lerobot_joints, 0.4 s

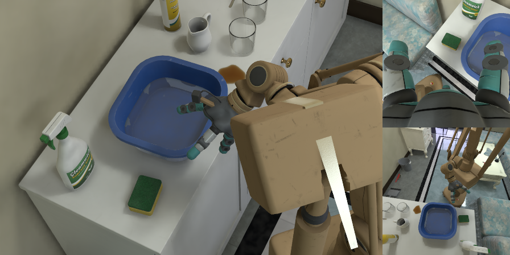R joints -14 16 145 47 80 50, 407 258 243, -2 74 -67, 76 -42 -49, 133, tips 0 -80 120, 70 40 120, -70 40 120. Torso joints 120. Camera -374 420 1509, 54 -10 -84, -29 -95 -8
{"j1.pos": -14.1, "j2.pos": 16.3, "j3.pos": 145.5, "j4.pos": 47.4, "j5.pos": 80.4, "j6.pos": 49.9, "grip.pos": 100, "thumb_x.pos": 0.0, "thumb_y.pos": -80.4, "thumb_z.pos": 119.6, "index_x.pos": 69.6, "index_y.pos": 40.2, "index_z.pos": 119.6, "middle_x.pos": -69.5, "middle_y.pos": 40.1, "middle_z.pos": 119.6, "t1.pos": 119.9}

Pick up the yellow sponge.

{"j1.pos": -27.2, "j2.pos": 28.7, "j3.pos": 142.5, "j4.pos": 36.4, "j5.pos": 87.3, "j6.pos": 63.3, "grip.pos": 100, "thumb_x.pos": 0.0, "thumb_y.pos": -80.3, "thumb_z.pos": 119.6, "index_x.pos": 69.5, "index_y.pos": 40.1, "index_z.pos": 119.6, "middle_x.pos": -69.5, "middle_y.pos": 40.1, "middle_z.pos": 119.6, "t1.pos": 119.9}
